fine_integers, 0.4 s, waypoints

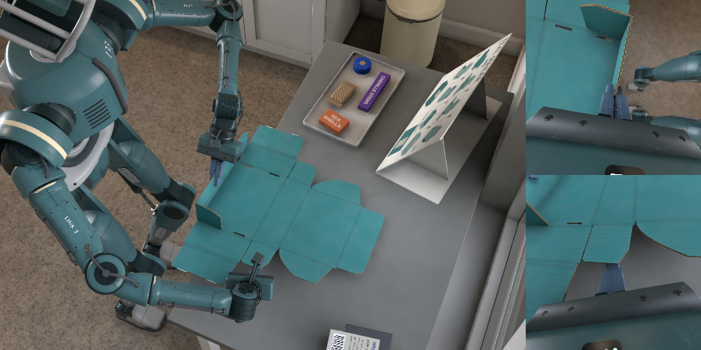R 532 -190 818, -12 70 -71, 99 17 0, 0. L 352 17 862, -5 -57 -82, -100 10 -1, 3. Base. Camera 842 -841 2322, -21 52 -83, 95 30 -5
53207,-19030,81798,-15878,-18818,-6583,0,35223,1687,86199,17688,-19597,5661,273,0,0,0

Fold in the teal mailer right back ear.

53368,-15256,83629,-18182,-17387,-7334,0,35060,889,84753,18290,-20163,4794,0,8,0,-1
